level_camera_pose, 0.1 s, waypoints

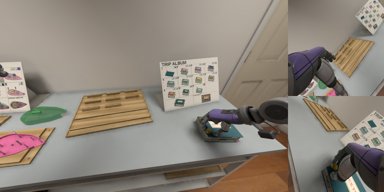R 300 393 271, 0 100 0, -67 -1 74, 26, tips 15 27 124, 24 67 125, 6 67 125, -10 41 66. L -344 92 161, 0 100 0, -16 0 -99, 96, tips 15 12 123, 21 -106 124, 4 -106 125, -13 -107 122. Base. Head 9 36. Camera 454, 0 59 80, 100 0 0
R575598318500600500433499574026t500500500i500500500m500500500r500500500 L414523290500600500484500401096t500500500i500500500m500500500r500500500 B500500500 E500500

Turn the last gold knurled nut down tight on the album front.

R575591315500600500434499575050t500485500i500515500m500514500 B500499500 E499500
